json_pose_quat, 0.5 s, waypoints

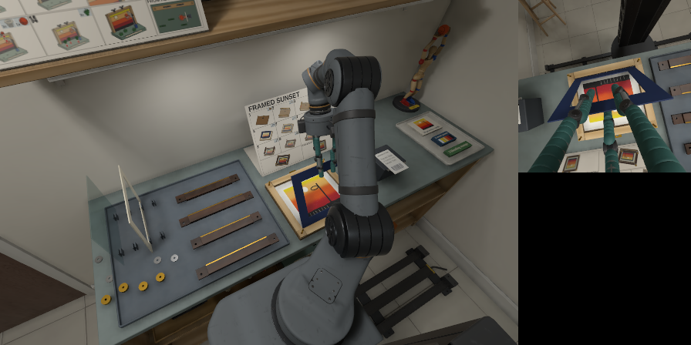R 404 -299 186, -42 0 -91, -48 85 22, 40. Base. Head -26 50. Camera 8 135 826, 58 -28 -77, -43 -90 0
{"arm": {"position": [0.404, -0.299, 0.186], "rotation": [0.206, 0.266, -0.940, -0.056], "gripper": 0.040}, "base": [0.000, 0.000, 0.000], "head": [-0.447, 0.879]}

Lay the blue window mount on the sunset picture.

{"arm": {"position": [0.466, -0.295, 0.138], "rotation": [0.208, 0.266, -0.940, -0.054]}, "head": [-0.445, 0.879]}
